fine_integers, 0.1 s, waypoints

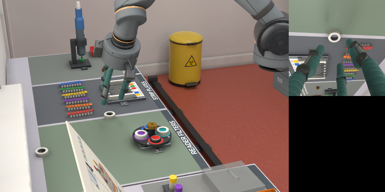R 590 -232 83, 13 -36 -92, 68 71 -18, 53. Camera 824 927 643, -25 -86 -43, -96 28 0
58999,-23248,8308,10172,26641,-4331,5324

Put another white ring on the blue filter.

59334,-24246,5671,9665,26626,-4596,5323
